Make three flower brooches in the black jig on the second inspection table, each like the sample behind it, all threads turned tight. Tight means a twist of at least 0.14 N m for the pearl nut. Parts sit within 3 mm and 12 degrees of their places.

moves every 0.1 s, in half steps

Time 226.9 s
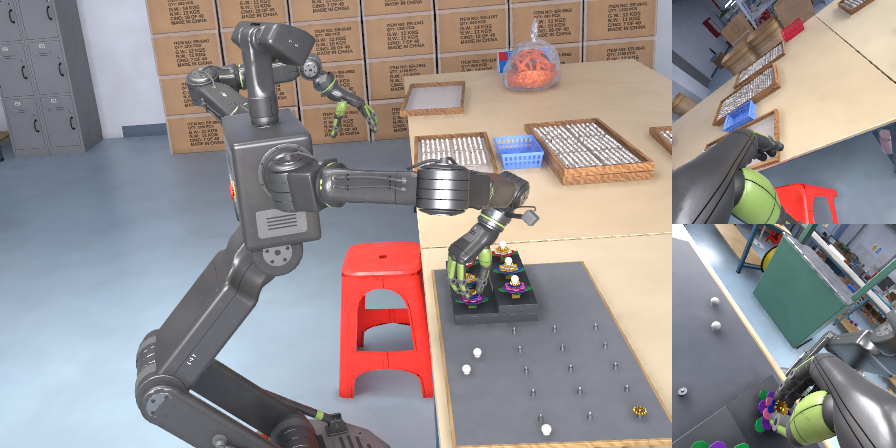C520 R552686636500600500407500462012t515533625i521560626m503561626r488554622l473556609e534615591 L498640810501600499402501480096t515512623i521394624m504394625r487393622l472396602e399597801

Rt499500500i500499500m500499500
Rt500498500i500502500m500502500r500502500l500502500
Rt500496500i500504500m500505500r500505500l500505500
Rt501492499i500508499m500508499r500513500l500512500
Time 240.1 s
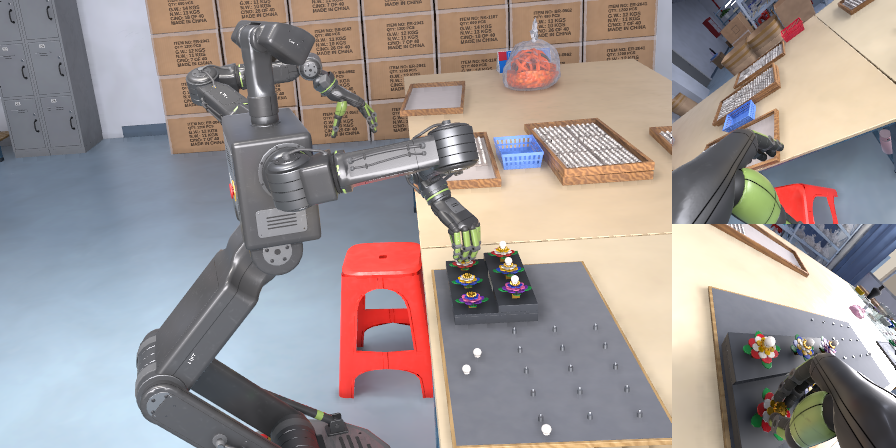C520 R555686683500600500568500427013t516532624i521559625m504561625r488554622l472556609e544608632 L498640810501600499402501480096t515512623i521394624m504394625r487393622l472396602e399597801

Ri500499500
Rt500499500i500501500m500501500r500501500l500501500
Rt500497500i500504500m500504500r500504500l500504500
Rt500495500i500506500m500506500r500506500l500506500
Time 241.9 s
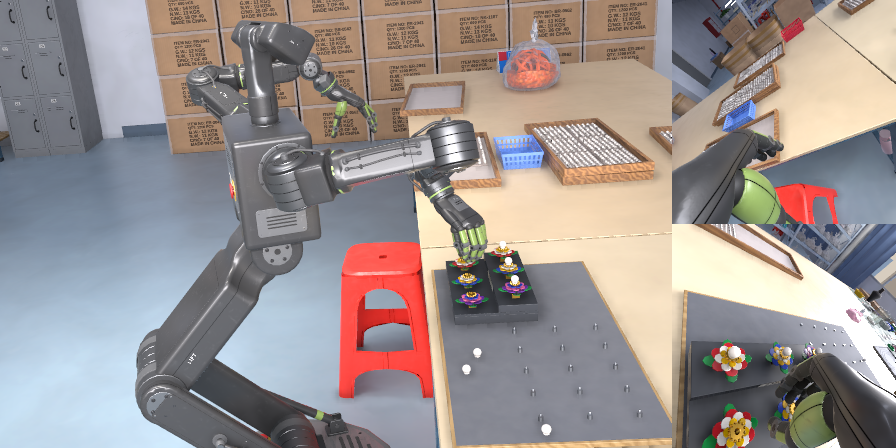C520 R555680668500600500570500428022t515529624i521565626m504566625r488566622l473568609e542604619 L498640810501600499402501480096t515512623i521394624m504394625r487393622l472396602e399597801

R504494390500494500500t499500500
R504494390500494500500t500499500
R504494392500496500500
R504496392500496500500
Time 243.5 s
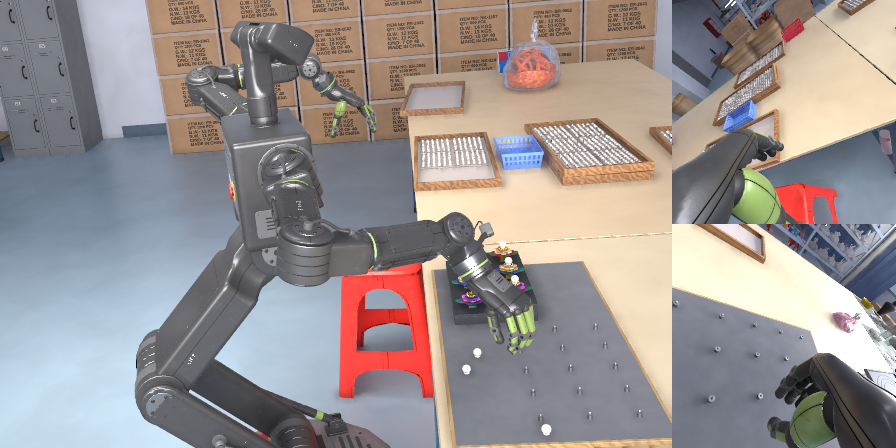C520 R560684573500600500581500441023t515528624i521565626m504566625r488566622l473568609e473624553 L498639810501600499402501480096t515512623i521394624m504394625r487393622l472396602e398597801

R504512394500494500500
R506512394500494500500e464512499
R506512392498494500500e474510500
R506512394498494498500e484506500
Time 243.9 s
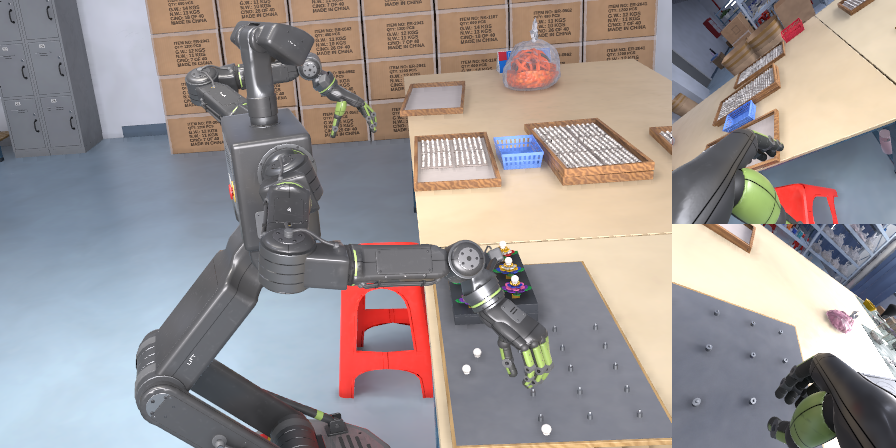C520 R561686549499600500584501445023t515528624i521565626m504566625r488566622l473568609e465626552 L498639810501600499402501480096t515512623i521394624m504394625r487393622l472396602e398597801

R504514394500496498500e498504500
R505514400500496500500
R506512418498496500500
R505508441498496500500
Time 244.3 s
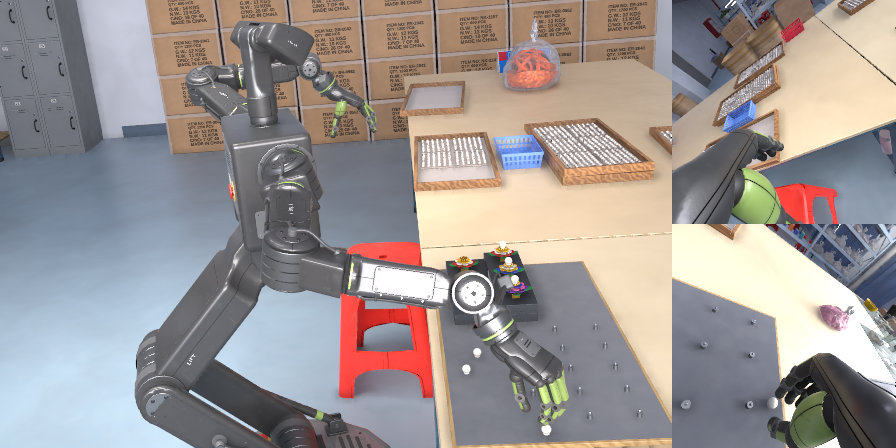C520 R562689529500600500585500448023t515528624i521565626m504566625r488566622l473568609e467625552 L498639810501600500402501480096t515512623i521394624m504394625r487393622l472396602e399597801

R503502467
hold
hold
hold
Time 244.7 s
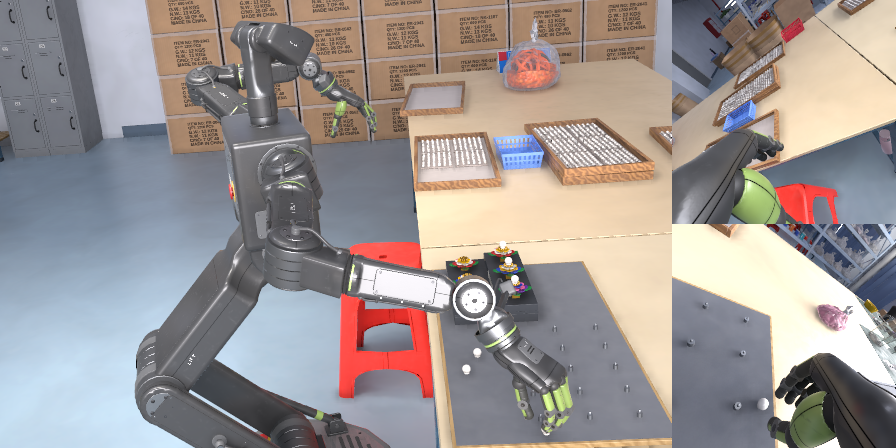C520 R562690526500600500586500448023t515528624i521565626m504566625r488566622l473568609e468625552 L498639810501600500402501480096t515512623i521394624m504394625r487393622l472396602e399597801

hold
hold
R503500504
R503500506
hold
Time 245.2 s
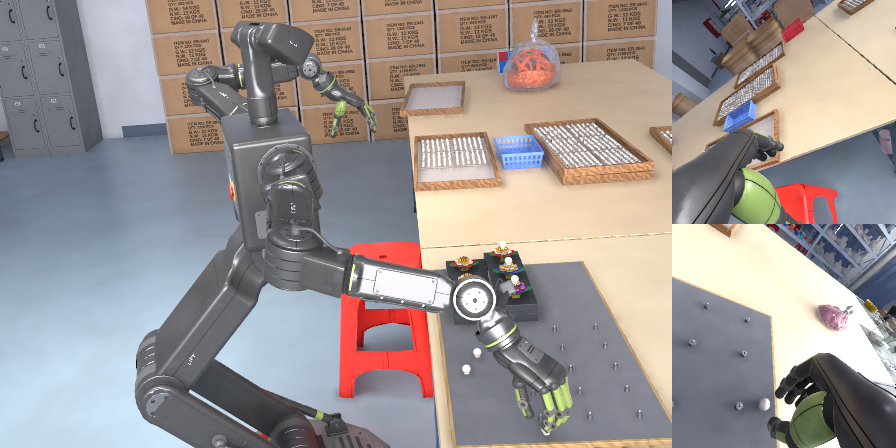C520 R562690527500600500586500448023t515528624i521565626m504566625r488566622l473568609e468625552 L498639810501600500402501480096t515512623i521394624m504394625r487393622l472396602e399597801

hold
hold
R509508505
R514516510
R514522510
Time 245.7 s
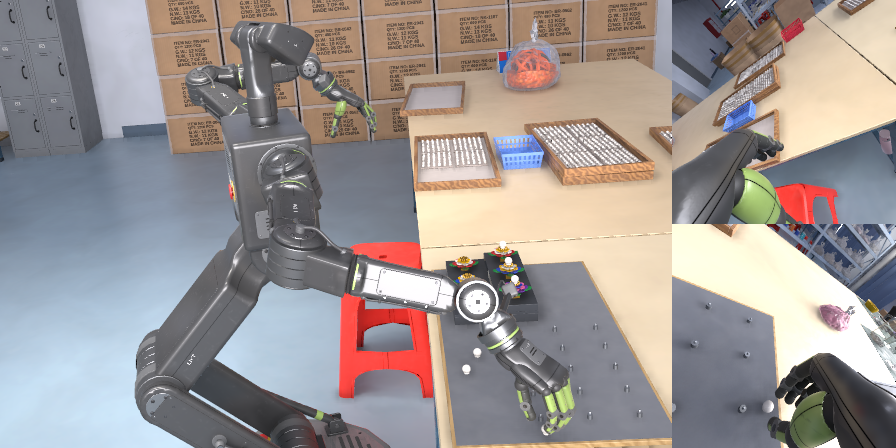C520 R564692528500600500586500448023t515528624i521565626m504566625r488566622l473568609e470624552 L498639810501600500402501480096t515512623i521394624m504394625r487393622l472396602e398597801

R511524508
R507522505
R502520502
R500512500
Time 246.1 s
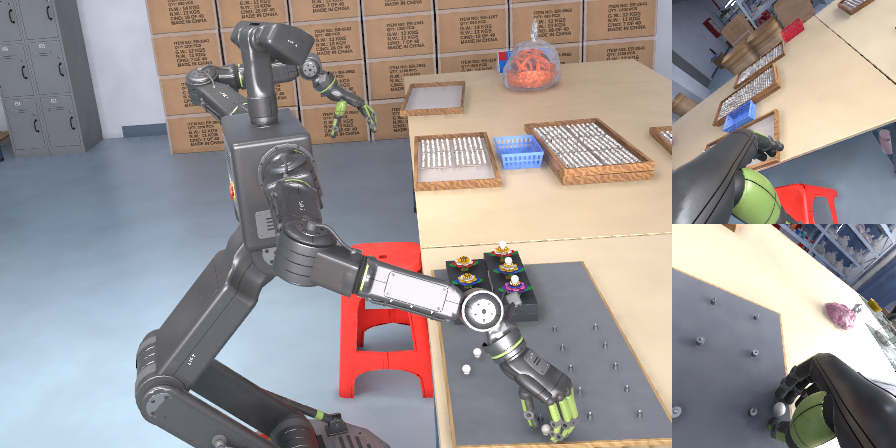C520 R565697529500600500586500448022t515528624i521564625m504566625r488566622l473568609e473623553 L498639810501600500402501480096t515512623i521394624m504394625r487393622l472396602e399597801

Ri500501500
R498506500500500500500
R500506500
Ri500501500
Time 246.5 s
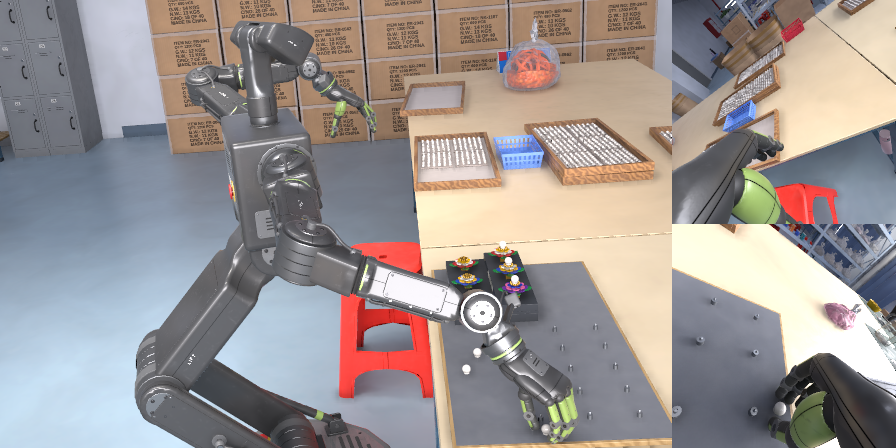C520 R565697529500600500586500448022t515528624i521565625m504566625r488566622l473568609e473623553 L498639810501600499402501480096t515512623i521394624m504394625r487393622l472396602e399597801

hold
R500502500
R500498502t500505500i500496500m500495500r500495500l500495500
hold
Rt500505500m500495500r500495500l500495500
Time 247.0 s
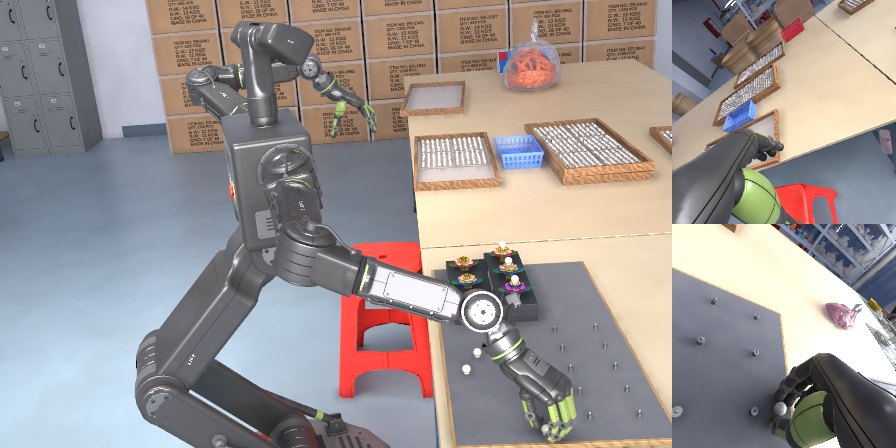C520 R565697529500600500586500448016t515531625i521562625m504562625r488561622l472563609e473623553 L498639810501600500402501480096t515512623i521394624m504394625r487393622l472396602e399597801

Rt500505500i500496500m500496500r500496500l500496500
Rt500503499i500499500m500499500
Rt501507498i500496499m500498499
Rr500496500l500496500
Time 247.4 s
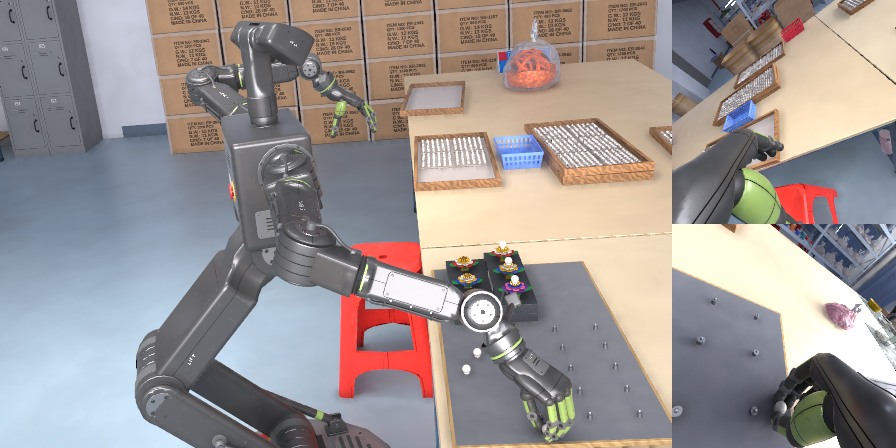C520 R565697529500600500586500448010t515535624i521560625m504560625r488558622l472560609e473623553 L498639810501600500402501480096t515512623i521394624m504394625r487393622l472396602e398597801

Rm500497499
hold
hold
R500486502t500505499i500497499
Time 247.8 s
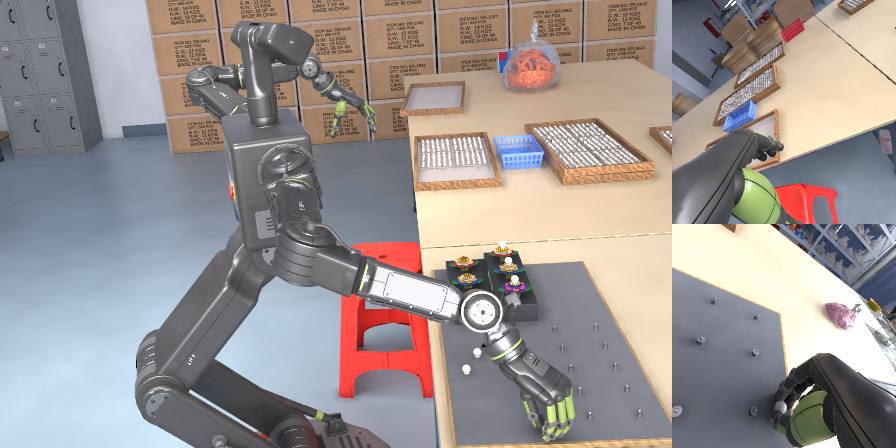C520 R565696529500600500586500448009t515535624i521560625m504559625r488555622l472557609e473623553 L498639810501600500402501480096t515512623i521394624m504394625r487393622l472396602e398597801

R501474506
R498466527500498500500
R496466553500496500500
R494472580500496500500e476508500
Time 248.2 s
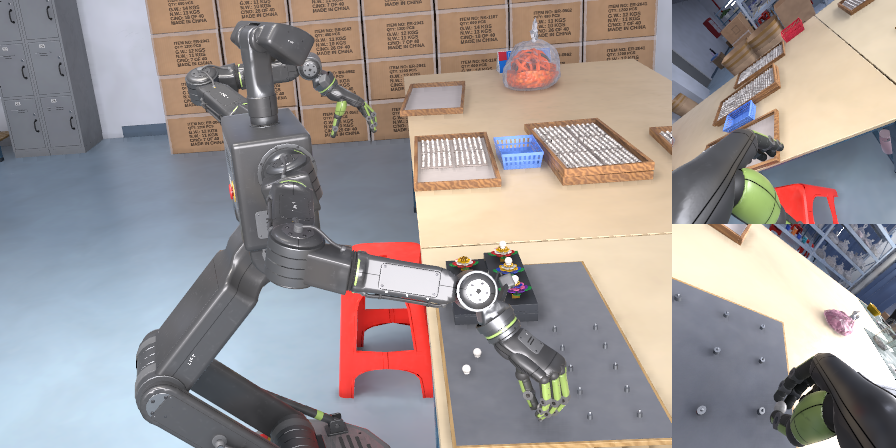C520 R564690537500600500586500450009t515536624i521559625m504559625r488555622l472557609e469624552 L498639810501600500402501480096t515512623i521394624m504394625r487393622l472396602e399597801

R492480598500494502500e482512501
R492482606500494500500
R490484607500494500500
R489486605500494502500i499496499r500499500l500499500
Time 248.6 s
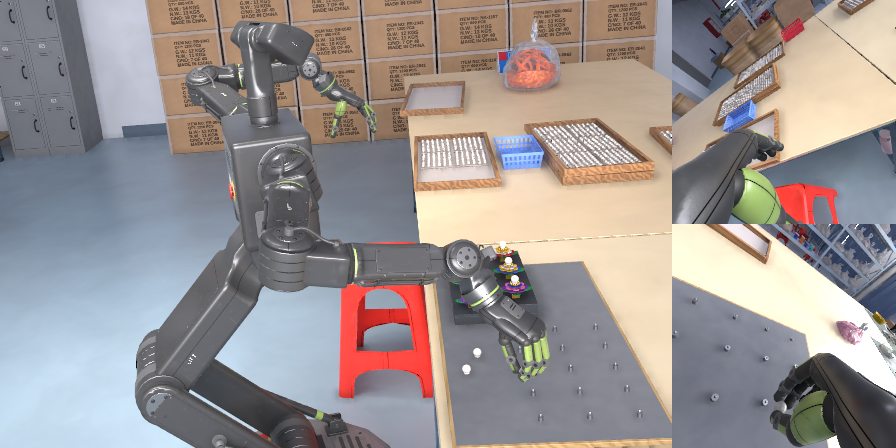C520 R561686559500600499589499454009t515536624i521559625m504559625r488555622l472557609e465625552 L498639810501600500402501480096t515512623i521394624m504394625r487393622l472396602e399597801

R491484604500494502500
R490484607500494502500e522498501
R489484605502492500500e531498503
R491486604502492500500e539490502
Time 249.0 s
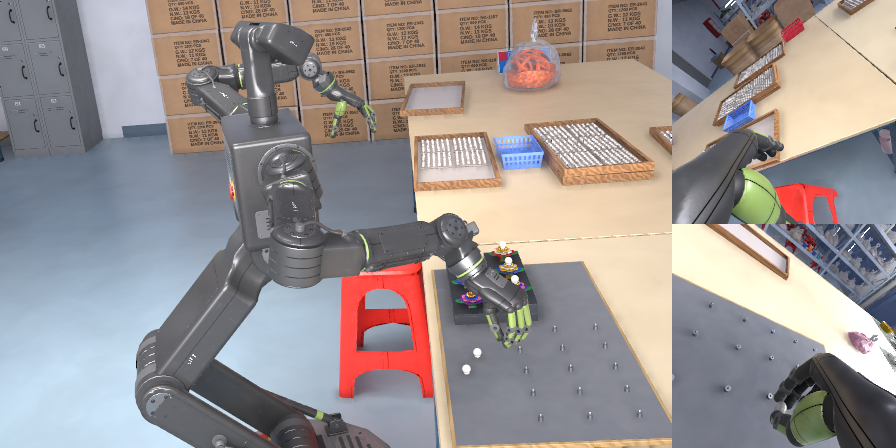C520 R559683582501600500591499458009t515535624i521559625m504559625r488554622l472556609e470624552 L498639810501600500402501480096t515512623i521394624m504394625r487393622l472396602e399597801

R491488604500494502500e553486504
R491488604500494502500
R492488606500494502500
R489490605500494500500
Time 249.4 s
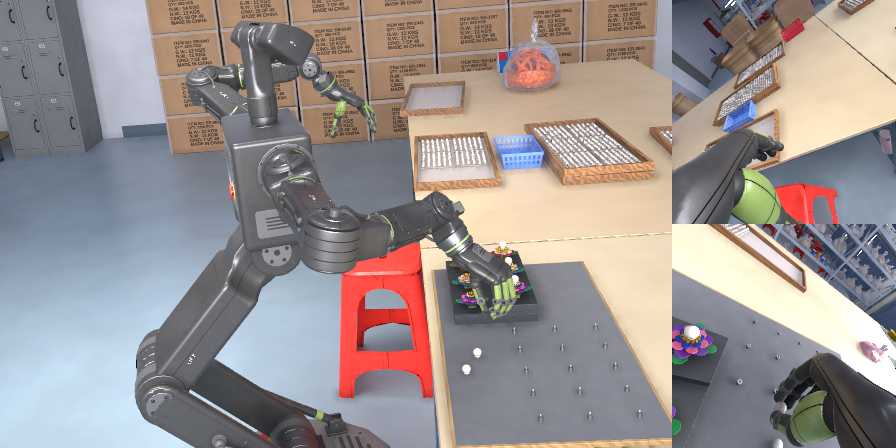C520 R556680606500600499593500462009t515535624i521559625m504559625r488554622l472556609e484620554 L498639810501600500402501480096t515512623i521394624m504394625r487393622l472396602e399597801

R489492605502492500500
R489494605502494502500
R489496605500494502500e607470555
R492498606500492500500e609468569
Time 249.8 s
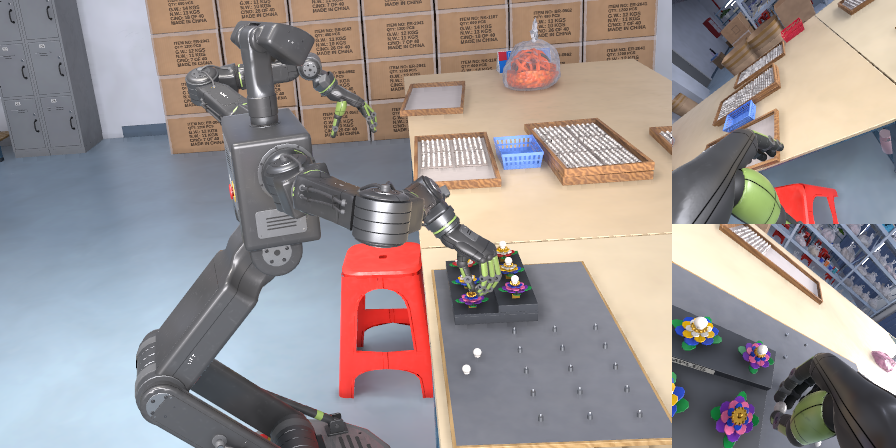C520 R553679629500600500594500467009t515535624i521559625m504559625r488554622l472556609e505615563 L498639810501600500402501480096t515512623i521394624m504394625r487393622l472396602e399597801

R491498604500494500500
R489500603500494502500
R488500599500494502500
R492500584502494500500
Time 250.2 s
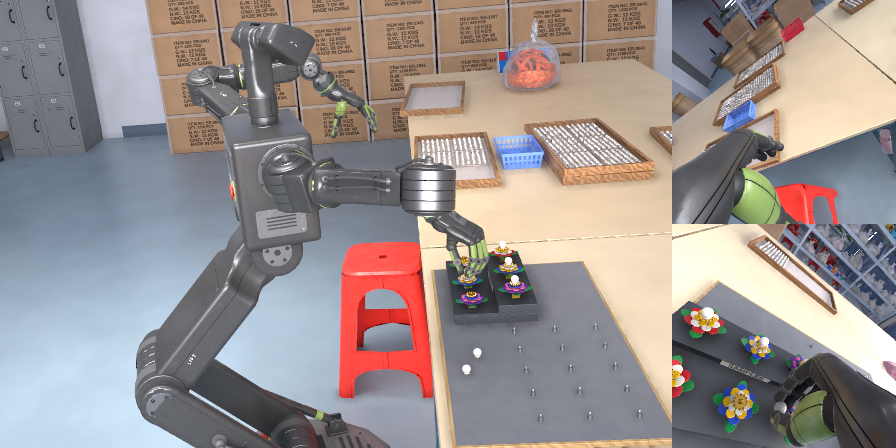C520 R551679651500600499596500471009t515535624i521559625m504559625r488554622l472556609e527611582 L498640810501600499402501480096t515512623i521394624m504394625r487393622l472396602e399597801

R495498561502496500500
R497498531
hold
hold
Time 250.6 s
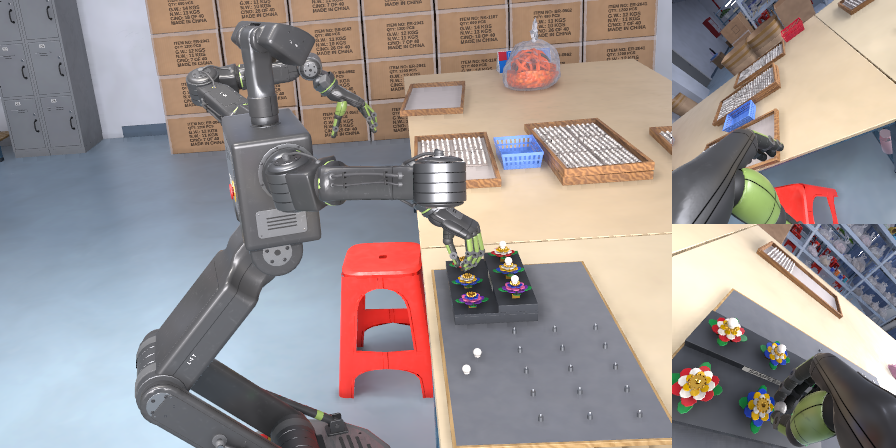C520 R550679657500600500596500472009t515535624i521559625m504559625r488554622l472556609e533611590 L498640810501600499402501480096t515512623i521394624m504394625r487393622l472396602e399597801

R499500496
hold
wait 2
R499500496
hold
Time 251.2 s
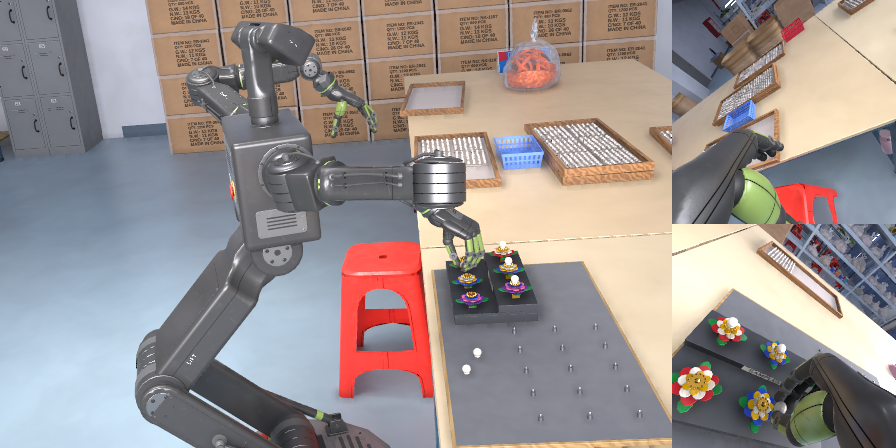C520 R550679657500600500596500472009t515535624i521559625m504559625r488554622l472556609e532611590 L498640810501600499402501480096t515512623i521394624m504394625r487393622l472396602e399597801

R499498496
hold
hold
R507506507
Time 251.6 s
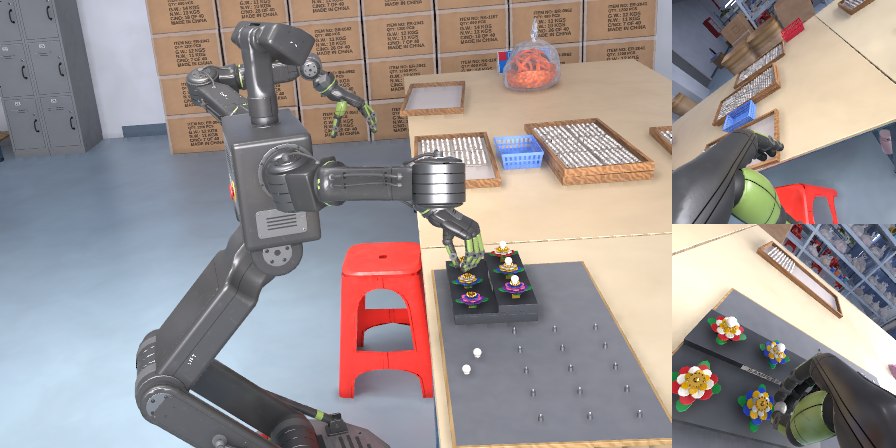C520 R550679657500600500596500472009t515535624i521559625m504559625r488554622l472556609e532611589 L498640810501600499402501480096t515512623i521394624m504394625r487393622l472396602e399597801

R512514514
R512516514
R509514509
hold
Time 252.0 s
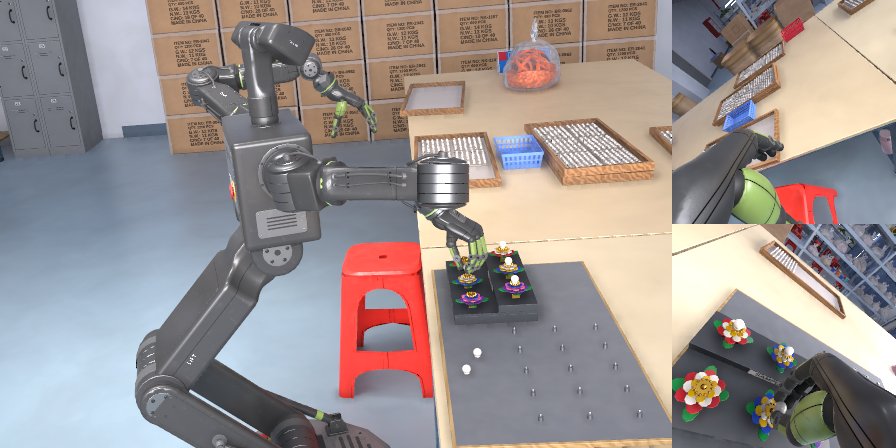C520 R552682660500600500596500472009t515535624i521559625m504559625r488554622l472556609e534613593 L498640810501600499402501480096t515512623i521394624m504394625r487393622l472396602e399597801

hold
hold
hold
R500502498
R500504500
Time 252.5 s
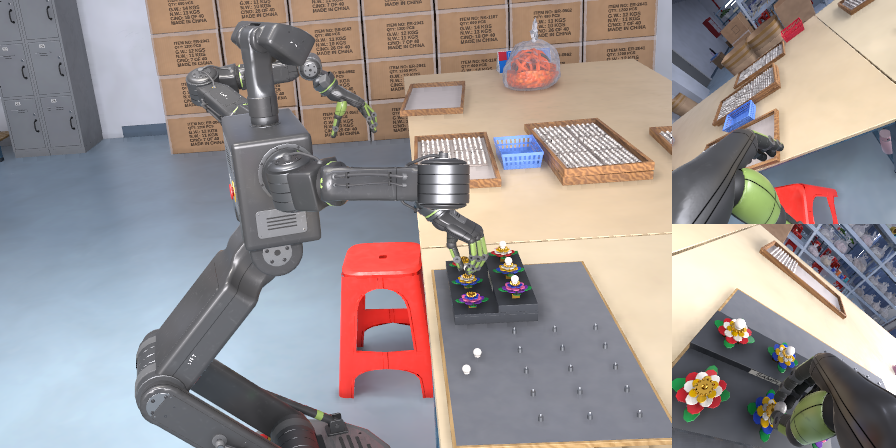C520 R552683660500600500596500472009t515535624i521559625m504559625r488554622l472556609e534613593 L498640810501600499402501480096t515512623i521394624m504394625r487393622l472396602e399597801

R500504500
R500504498
R500506498
R500508498
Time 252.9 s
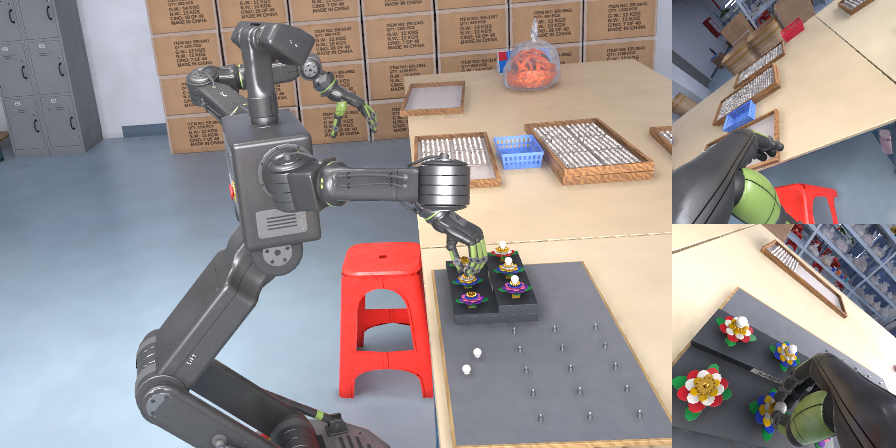C520 R552684660500600500596500472009t515535624i521559625m504559625r488554622l472556609e535614593 L498640810501600499402501480096t515512623i521394624m504394625r487393622l472396602e399597801

hold
hold
R502502498500542500500e520502537
R502502498500584500500e535496574
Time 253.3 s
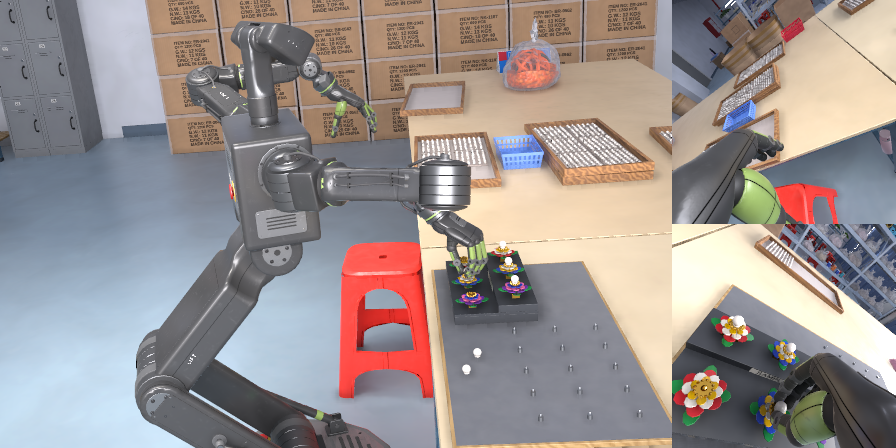C520 R552684660500600501592500460008t515535624i521559625m504559625r488554622l472556609e536614597 L498639810501600499402501480096t515512623i521394624m504394625r487393622l472396602e399597801

R500502500498598500500e534474592
R502502498498600500500e524454590
R501500496500600500500e514462569
R499500494500600500500e508470555
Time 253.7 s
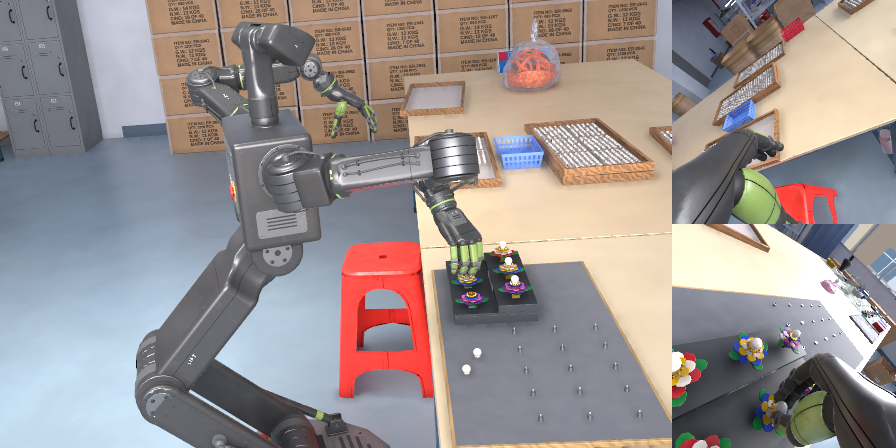C520 R553685660500600500540500408008t514535624i521559625m504559625r488554622l472556609e542607614 L498640810501600499402501480096t515512623i521394624m504394625r487393622l472396602e399597801

R499500494500600500500
R501500496500600500500e505512519
R499502496500598500500
R499502496500600500500
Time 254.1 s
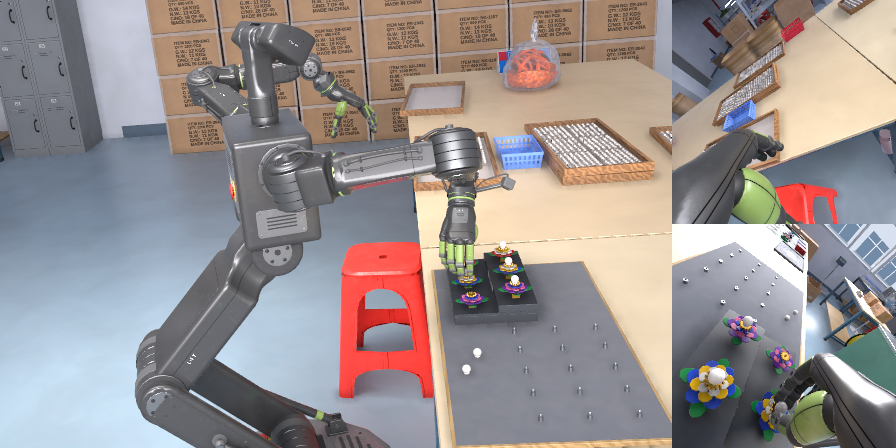C520 R553685660501600500466500406008t514535624i521558625m504559625r488554622l472556609e543608619 L498640810501600499402501480096t515512623i521394624m504394625r487393622l472396602e399597801

R499500496500600500500
R499502496502598500500
R497502496502598500500
R497502496502600500500e489510451
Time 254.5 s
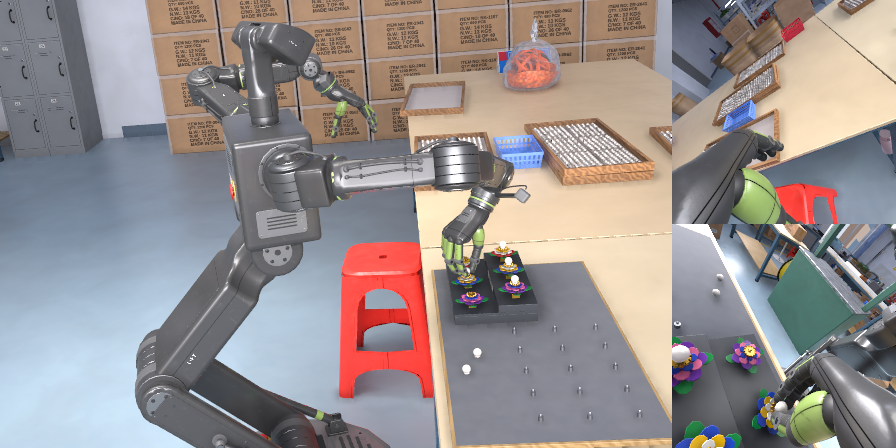C520 R553685659500600499411500455008t514535624i521558625m504559625r488554622l472556609e542612612 L498640810501600499402501480096t515512623i521394624m504394625r487393622l472396602e399597801

R497502496502600500500
R497502496502600498500
R497502496502598498500
R497500496502600500500
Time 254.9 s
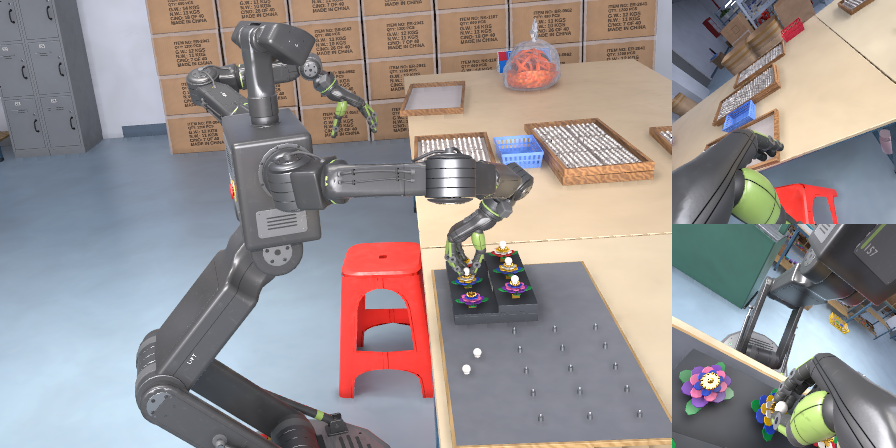C520 R553685659500600499404501529008t514535624i521558625m504559625r488554622l472556609e537613598 L498640810501600499402501480096t515512623i521394624m504394625r487393622l472396602e399597801

R498502498502600500500
R498502498502600498500
R498502498502598498500
R498502498502592498500t502504499i500498500
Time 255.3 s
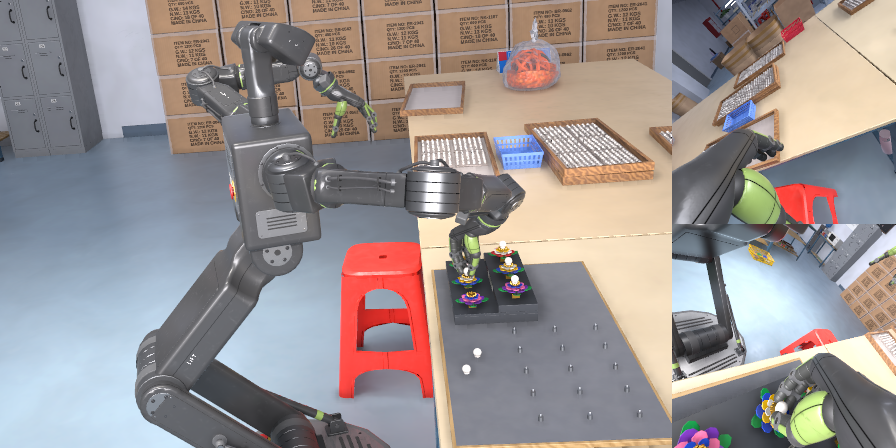C520 R552685659500600499450501587008t514535624i521558625m504558625r488554622l472556609e527613582 L498640810501600499402501480096t515512623i521394624m504394625r487393622l472396602e399597801

R498500500502558498500t501501500i500499500m500499500
Rt500499500i500501500m500501500r500501500l500501500
Rt500497500i500503500m500503500r500504500l500504500
R500502498500500500500t500495500i500506500m500506500r500506500l500506500
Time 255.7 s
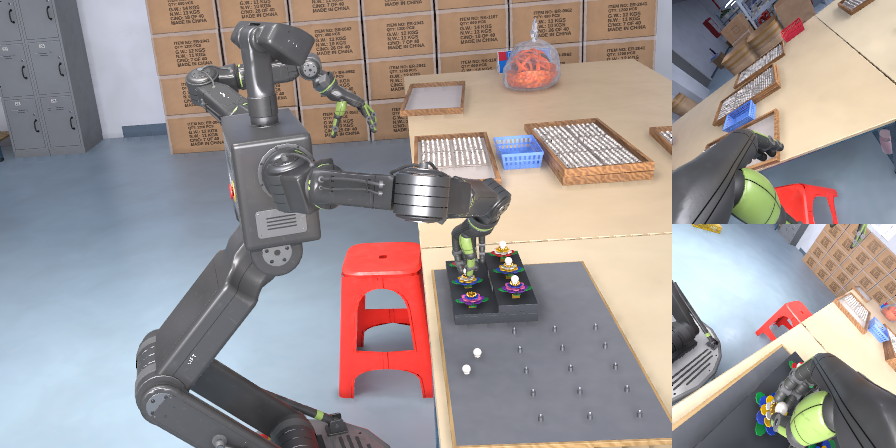C520 R552685659500600500474500597011t514533624i521559625m504560625r488555622l472557609e523612578 L498640810501600499402501480096t515512623i521394624m504394625r487393622l472396602e398597801

Rt501493500i500508500m500507500r500509500l500508500
Rt501495500i500505500r500508500l500507500
Rr500507500l500507500
R500498500500492500500
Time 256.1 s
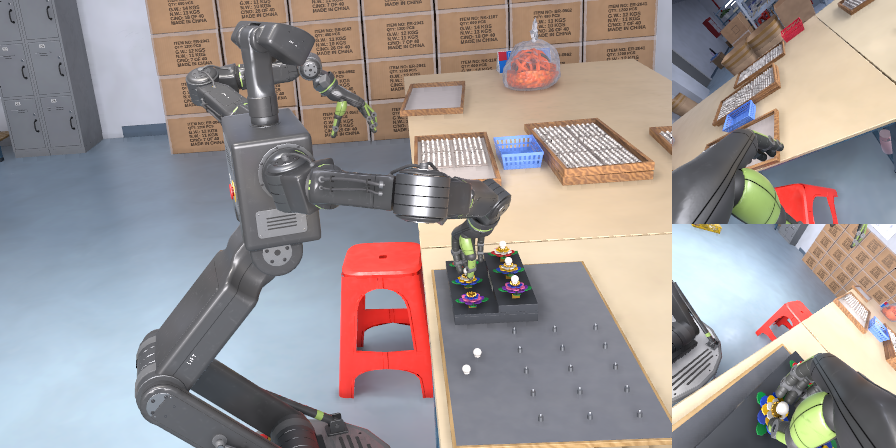C520 R552685659500600500475500597024t515527624i521566625m504566625r488565622l472566609e523612577 L498640810501600499402501480096t515512623i521394624m504394625r487393622l472396602e399597801

R502500498500454500500
R502500498500412500500
R502500500500394500500
R502498500500388502500e555502585
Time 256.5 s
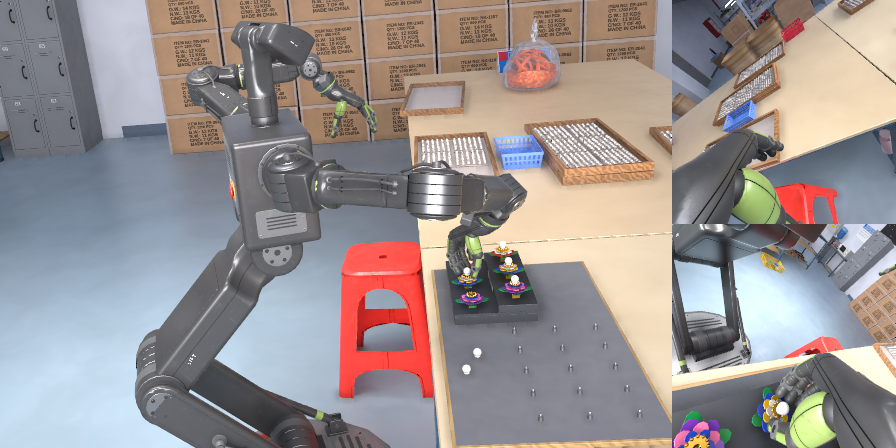C520 R552685659501600500428501569024t515527624i521566625m504567625r488567622l472568609e531615587 L498639810501600499402501480096t515512623i521394624m504394625r487393622l472396602e398597801

R502498500500390502500
R502498500500390500500
R500498498498390500500
R500498498498388500500
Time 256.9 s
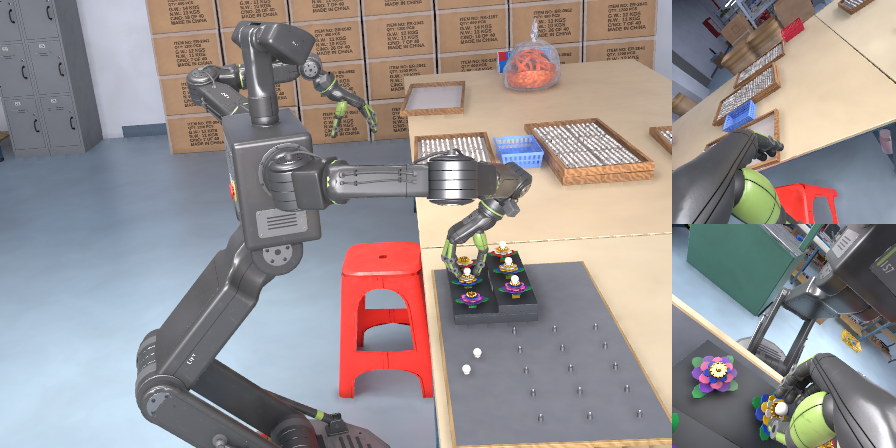C520 R552685659500600501400500493024t515527624i521566625m504567625r488567622l472569609e540615605 L498640810501600499402501480096t515512623i521394624m504394625r487393622l472396602e399597801

R502498500498388498500e518486564
R502498500498390498500
R502498500500390500500e506472542
R502498500500390500500e502454538
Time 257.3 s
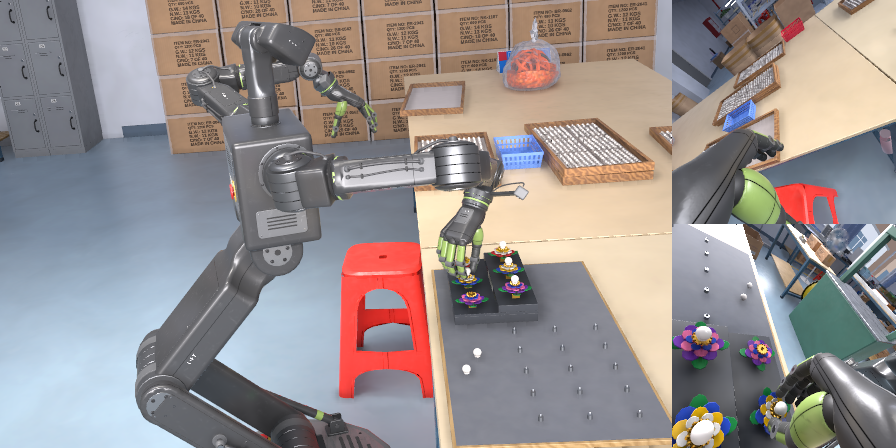C520 R553685660500600500439500421024t515527624i521566625m504567625r488567622l472569609e543611616 L498640810501600499402501480096t515512623i521394624m504394625r487393622l472396602e399597801

R500498498500390500500
R498496498498392500500
R498498500500392500500e495474493
R500498500500392500500
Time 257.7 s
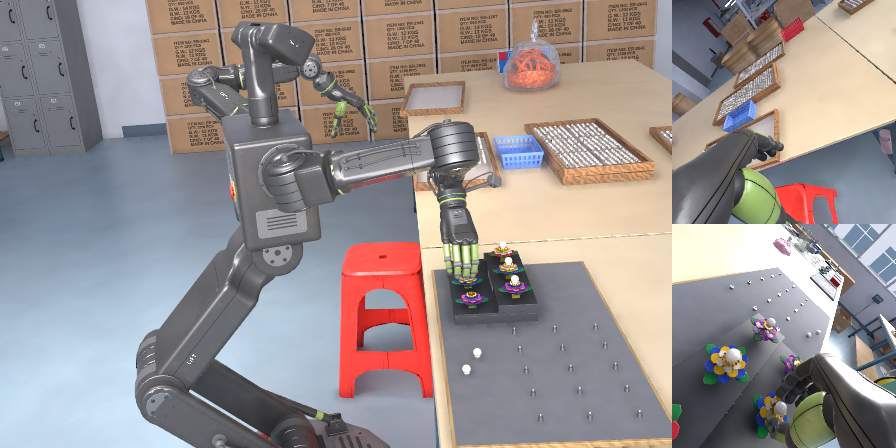C520 R553685660500600500517500402024t515527624i521566625m504567625r488567622l472569609e542603618 L498640810501600499402501480096t515512623i521394624m504394625r487393622l472396602e399597801

R498498500500392500500
R498500500500392500500
R498498498500390500500
R496498499500398500500e473508411
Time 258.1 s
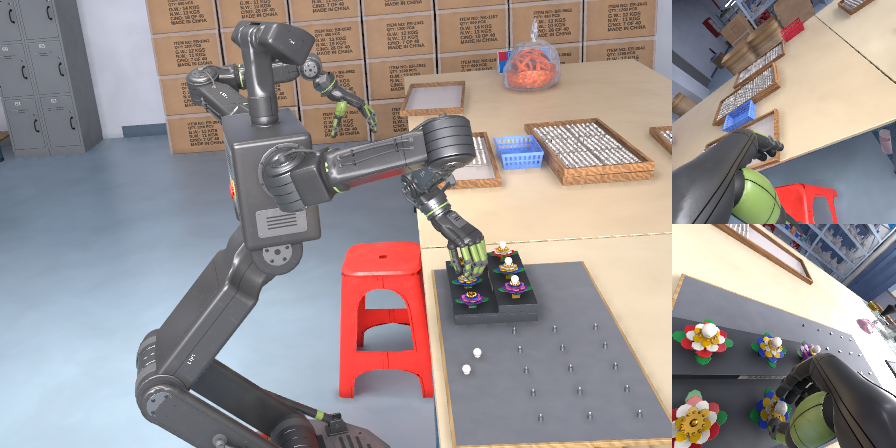C520 R553685660500600499585500447024t515527624i521566625m504567625r488567622l472569609e538599608 L498640810501600499402501480096t515512623i521394624m504394625r487393622l472396602e399597801

R498498498500438500500
R500500498502478500500
hold
R502500500
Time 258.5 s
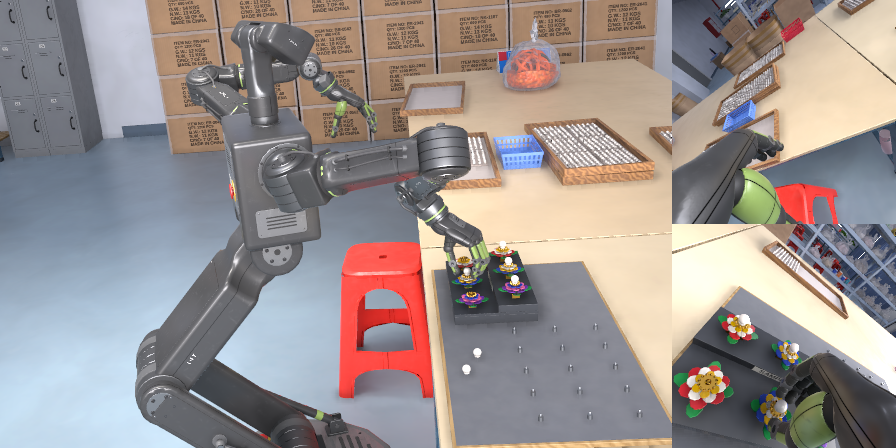C520 R552685660500600500596500473024t515527624i521566625m504567625r488567622l472569609e536601600 L498640810501600499402501480096t515512623i521394624m504394625r487393622l472396602e398597801

hold
R504496497500502500500
R504494497t500506500i500496500m500496500r500495500l500495500
hold
